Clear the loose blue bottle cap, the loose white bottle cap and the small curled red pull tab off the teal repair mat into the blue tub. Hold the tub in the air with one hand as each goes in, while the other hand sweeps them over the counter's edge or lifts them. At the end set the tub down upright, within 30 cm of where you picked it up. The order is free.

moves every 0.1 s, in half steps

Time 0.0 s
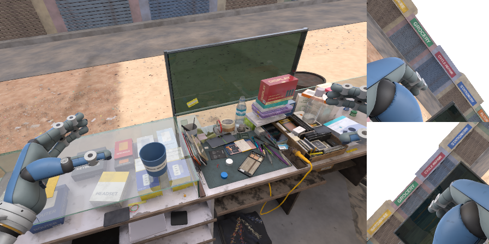C537 R601585359407507536534479592154t526483696i537667699m507668700r478668694e670491305 L422587353576500565565513425154t526517696i537333699m507332700r478331694e387502240

R500498497 L500496497
Ri499500500m500497500
Ri496500500m500469498r500484502
R503496497i493500499m501430477r500434490
Ri492500499m503415440r502407454
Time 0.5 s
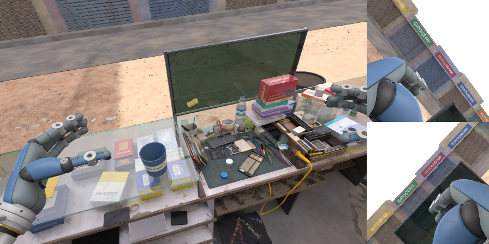C537 R600585359407507536534479592140t526483696i533666698m507631695r478642695e670491305 L421587353576500565565513425154t526517696i537333699m507332700r478331694e387501240

Ri494501499m503439433r504421417
Rm503475453r504464427
Rm501494482
Rm500498490r500500489
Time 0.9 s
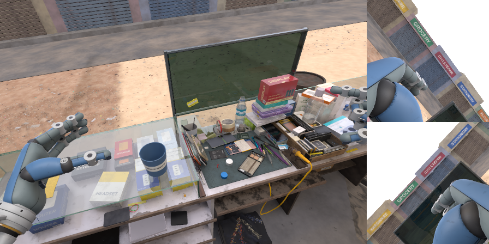C537 R601585359407507536534479592111t526482696i527668697m511571627r482564609e669491305 L421587353576500565565513425154t526517696i537333699m507332700r478331694e387501240

Rm500499493
hold
hold
hold
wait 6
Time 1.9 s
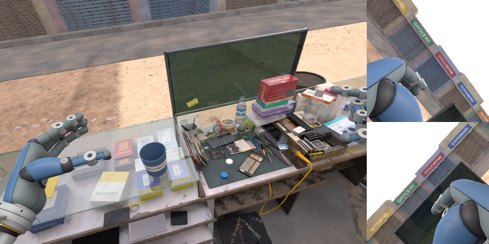C537 R601585359407507536534479592111t526482696i527668697m511570620r481564607e670491305 L421587353576500565565513425154t526517696i537333699m507332700r478331694e387501240

R490514502500500497500t500502500i499492502 L506514500497498503500
R478532510498498493500t500510502i499482503 L510532503492498506500
R462556520496496486500t500515502i500482502 L518560513483494511500
R447574529493494481500i500487500 L523580519476492516500
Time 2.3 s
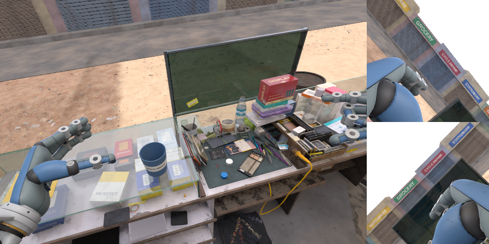C537 R596591361407511535532478592091t527493698i527649700m511570620r481564607e669494308 L423593354574507567566511426154t526517696i537333698m507332700r478331694e388502242

R436588532491494474500i500490499 L529592525469490521500
R430594533489494470500t500503500i500489500 L532596527465488523500
R426596532489492467500i500487500 L535594530462488526500
R425596533488492464500t500503498i500487500e396510561 L539594531462488526500e593476594
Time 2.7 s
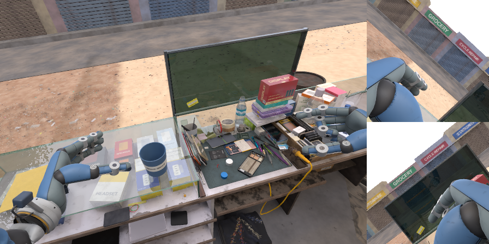C537 R585608367408527529524479595078t527499698i527634700m511570620r481564607e660500318 L428611360568529568570505428154t526517696i537333698m507332700r478331694e396500253

R422594536487492463500t500509499i500488500e381504557 L544592535462488526500e605480602
R421594538487492460500t500511500i501488493 L545588540467490524500e611490604
R418594538487492460500t500511500i502488487 L543580539472492521500
R418594538485492459500t500512500i504488480 L538566535479494516500
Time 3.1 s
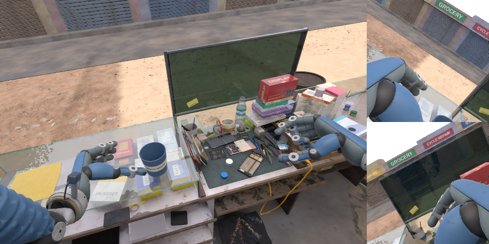C537 R572626373415547522514481597056t527511698i528616689m511570620r481564607e641501327 L434628366559548564573501432154t526517696i537333698m507332700r478331694e411498269

R417592537485492459500t500511500i501497491 L531550526
R417590537486492457500t500511500i501497493 L523534519
R417592537488492458500t500511496i500499497e343508519 L514518509497498503500
R417594537490492460500t501512490e341516515 L505506504
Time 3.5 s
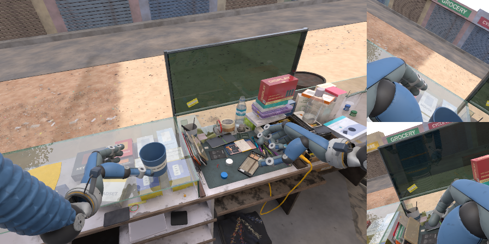C537 R558643379426566513505487599038t527526696i530611679m511570620r481564607e620502331 L437634370557553563574500433154t526517696i537333698m507332700r478331694e418501277

R419596537488494461500t502513484e342526510
R419598537490494463500t502510486
R423600535490494463500t501507498i501495499m500500497r500500498
R426602535493494465500t499496504i500501500m500500499r500500499
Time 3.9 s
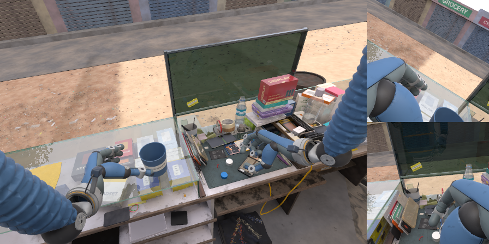C537 R546661385440580504498493600025t529539684i531609678m511570619r481564606e597507332 L437634370556553563575500433154t526517696i537333698m507332700r478331694e419500277

R433604530493496468500t500499498i500501500
R441602526495496472500t501502493i500501500e384576501 L504496498
R456594518t501507496i501494498m500500497r500501497e407580505 L504496498
R471582512t500501495i500501500m500500501r500500501
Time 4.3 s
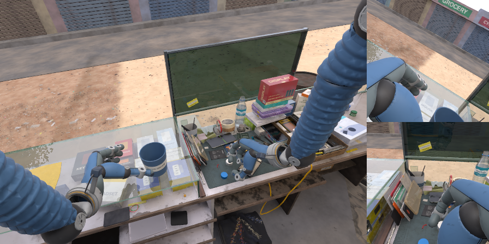C537 R537679389451587499494498600022t530541680i531608677m511570617r481565604e581518333 L437634370556553563575500433154t526517696i537333698m507332700r478331694e419500277

R486564507502502494500t500498498
R495546503
R500526500t500499499
hold
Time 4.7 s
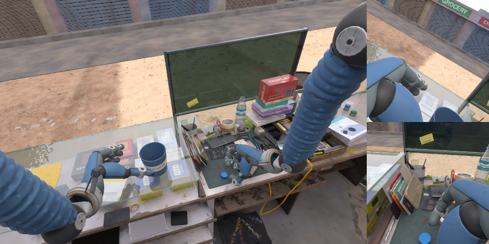C537 R535687390452588499494497600027t529538677i530612678m511570620r481564607e576527334 L437634370557553563574500433154t526517696i537333698m507332700r478331694e419500277

hold
Rt500500499
hold
hold
hold
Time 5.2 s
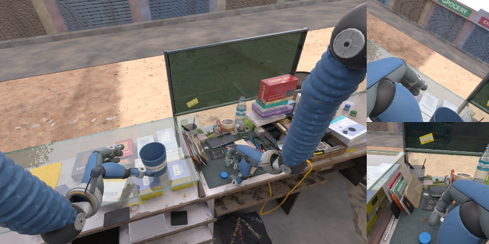C537 R535687390453588500494497600027t529538676i530612678m511570620r481564607e575527334 L437634370557553563574500433154t526517696i537333698m507332700r478331694e419500277

hold
R504494498 L505492497
hold
hold
hold
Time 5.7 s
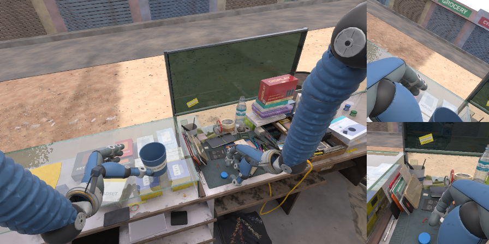C537 R536687390453588500494497600027t529538676i530612678m511570620r481564607e575527334 L438633370557553563574500433154t526517696i537333698m507332700r478331694e419500277

hold
L512506508t500499500i500501500m500502500r500502500
R501498498 L523518519t500496501i500504501m500505500r500505500
R495506509 L541538538i500506501r500505500
R486520520 L553550552t500490501i500508501m500505500r500505500
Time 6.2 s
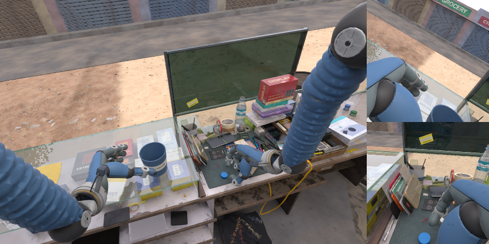C537 R535687390453588500495497600027t529538676i530612678m511570620r481564607e575527334 L440636373557553563574500433152t527514697i537337699m507336699r478336694e421503280

R477538530 L560558559m500505500r500505500
R474552533 L559554558i500505500m500505500r500505500e549566563
R481556526 L552546550t499495500i500504500m500505500r500505500e549556554
R487552515 L545536540t500494500i500504500m500505500r500505500
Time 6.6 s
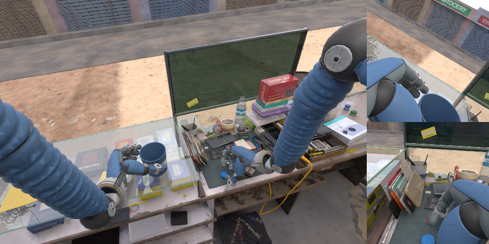C537 R531695396453588499494498600027t529538676i530612678m511570620r481564607e574536336 L449646383557553563574500433135t527505698i537345700m507342699r478342694e427513290

R495542506 L536524528t500494500i500504500m500505500r500505500
R499532502 L527516520t500494500i500504500m500505500r500505500
R501518498 L517508511t500494500i500504500m500505500r500505500
Lt500495500i500504500m500505500r500505500
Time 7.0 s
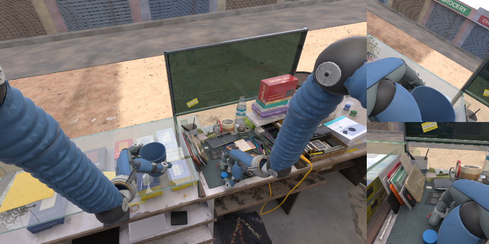C537 R530701397453588499494497600027t529538676i530612678m511570620r481564607e574542337 L454650387557553563574500433123t526498698i537350700m507348699r478348694e432517294

R501500498 Lt500495500i500504500m500505500r500505500
Lt500495500i500504500m500505500r500505500
Lt500495500i500504500m500505500r500505500
Lt500495500i500504500m500505500r500505500
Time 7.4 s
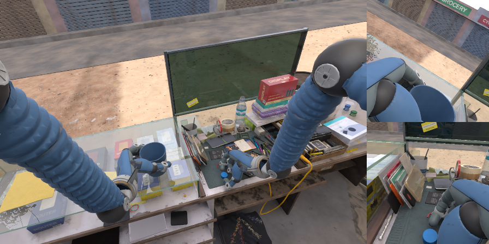C537 R530702397453588500494497600027t530538676i530612678m511570620r481564607e573543337 L454651388557553563574500433110t527491698i537356700m507355699r478355693e432517294

Lt500495500i500504500m500505500r500505500
Lt500496500i500504500m500505500r500505500
R500498497 L501496498t500496500i500504500m500505500r500505500
L500496497t500496500i500504500m500505500r500505500
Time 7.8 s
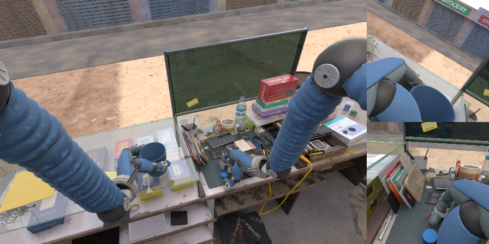C537 R530702397453588500494497600027t530538676i530612678m511570620r481564607e573543337 L454651388557553563574500433099t527486698i537361700m507361699r478361693e432517294

Lt500496500i500504500m500505500r500505500
Lt500501500i500504500m499500500r500505500
Li500499500m500499500r500505500
Lt500495500i500501500m500501500r500502500
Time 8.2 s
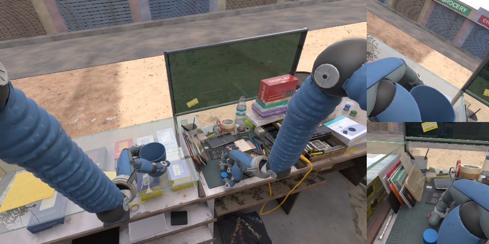C537 R530702397453588500494497600027t530539676i530612678m511570620r481564607e573543337 L454651388557553563574500433098t527486698i537363700m507363700r478368693e432517294

Lt500490500i500503500m500503500
Rt500504500i500495500 Lt500487500i500506500m500504500r500502500
hold
Lt500489500i500507500m500505500
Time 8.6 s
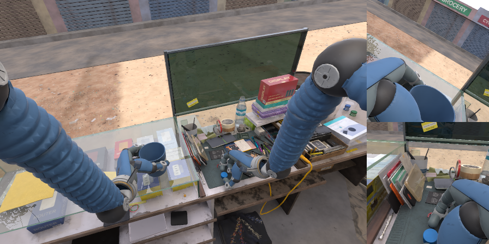C537 R530702397453588500494497600021t530542676i531608678m511570620r481564607e573543337 L454651388557553563574500433094t527483698i537364700m507363700r478368694e432517294

Rt500506500i501496500
Ri501496500
Ri500496500 Lm500505499
Rt499502500i500496500
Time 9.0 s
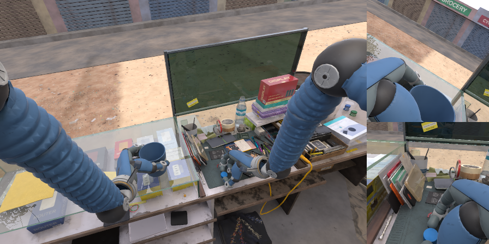C537 R530702397453588500494497600015t530546676i531604678m511570620r481564607e573543337 L454651388557553563574500433093t527483698i537364700m507364700r478368694e432517294

Rt499502500i500496500
Rt499498500i500500501
Rt500499500i500499500m500500499r500500499
Rt500501499i500498498m500499495r500500495
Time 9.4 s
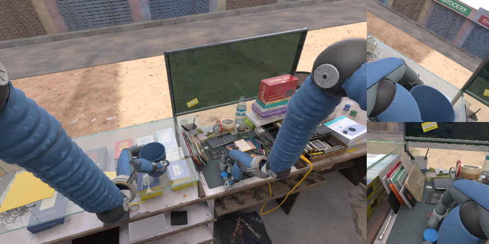C537 R530702397453588500494497600014t530546676i531603679m511570619r481564606e573543337 L454651388557553563574500433093t527483698i537364700m507364700r478368694e432517294

hold
Rt500503499i500497499m500499495r500500495
Rt500502500m500500495r500500495
Ri500498500r500501496
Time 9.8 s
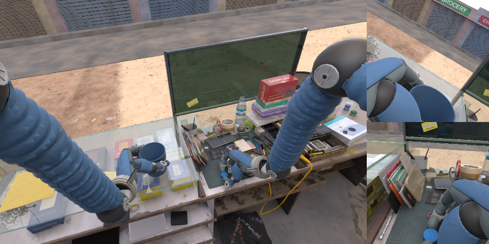C537 R530702397453588500494497600013t530547675i532601678m511569612r481565599e573543337 L454651388557553563574500433093t527483698i537364700m507364700r478368694e432517294

Rm500501497r500502497
Rm500502498
hold
R501494498 L503494500
R500484503 L507484501
